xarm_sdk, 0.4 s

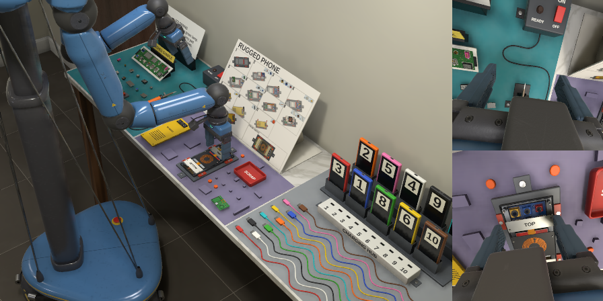R 466 -135 838, -1 0 -100, 45 -89 -1, 77. L 402 269 967, 34 6 -94, 45 -89 11, 94. Base. Camera 189 -1775 2235, 14 75 -65, 98 -18 0
right.set_servo_cartesian([466.2, -134.6, 837.8, -179.6, 0.1, 26.7])
right.set_gripper_position(697)
left.set_servo_cartesian([401.9, 268.9, 967.3, 173.5, -18.9, 28.9])
left.set_gripper_position(850)
base.move(0.0, 0.0, 0.0)

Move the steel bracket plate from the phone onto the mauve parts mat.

right.set_servo_cartesian([468.7, -137.6, 826.6, -180.0, 0.0, 26.6])
left.set_servo_cartesian([401.5, 269.1, 967.4, 173.5, -18.9, 28.9])
base.move(-0.1, 0.2, 0.0)
